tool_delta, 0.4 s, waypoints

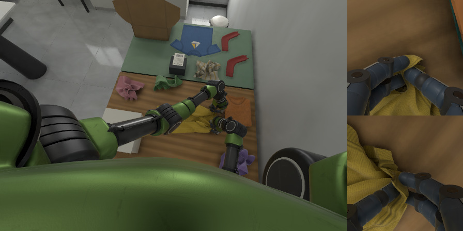R 255 844 229, 0 100 0, 52 0 -85, 0, tips 0 -13 144, 12 1 145, -12 -1 146. L 275 846 360, 0 100 1, 78 1 -62, 0, tips 0 6 145, 12 -4 147, -12 -5 146. Base. Camera 871, 0 93 36, 100 0 0

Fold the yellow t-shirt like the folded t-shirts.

R500499500t500528484i500479488m500477486 L499499502t500471480i500525485m500523487
